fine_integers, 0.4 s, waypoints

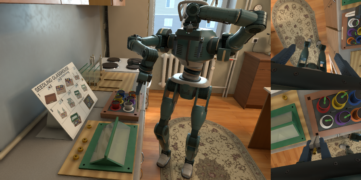R 587 -131 183, 9 -25 -96, -93 -37 0, 21. L 414 54 378, 0 0 -100, 0 -100 0, 110. Base. Camera 1346 277 596, -79 -44 -42, -50 87 2
58664,-13124,18262,24587,-16674,3252,2139,41399,5376,37751,31412,33,1,11000,0,0,0

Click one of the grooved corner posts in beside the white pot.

58733,-13141,17397,24641,-16688,3258,11,41346,5313,37775,31411,31,3,11000,3,0,-1
